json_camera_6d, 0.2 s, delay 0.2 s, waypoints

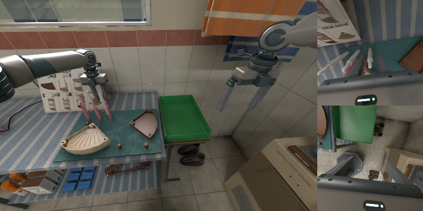R 330 5 483, 0 77 64, 100 -6 7, 128. L -360 -40 731, 0 76 65, 100 -5 6, 42. Base. Camera 582, 0 -76 -64
{"right": {"position": [0.330, 0.005, 0.483], "rotation": [-0.090, -0.641, 0.763, 0.996, -0.057, 0.070], "gripper": 0.128}, "left": {"position": [-0.360, -0.040, 0.731], "rotation": [-0.081, -0.646, 0.759, 0.997, -0.050, 0.064], "gripper": 0.042}, "base": [0.000, 0.000, 0.000]}

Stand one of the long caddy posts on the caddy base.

{"right": {"position": [0.330, 0.005, 0.484], "rotation": [-0.090, -0.641, 0.762, 0.996, -0.057, 0.069], "gripper": 0.128}, "left": {"position": [-0.360, -0.040, 0.731], "rotation": [-0.089, -0.641, 0.762, 0.996, -0.057, 0.069], "gripper": 0.000}, "base": [0.000, 0.000, 0.000]}
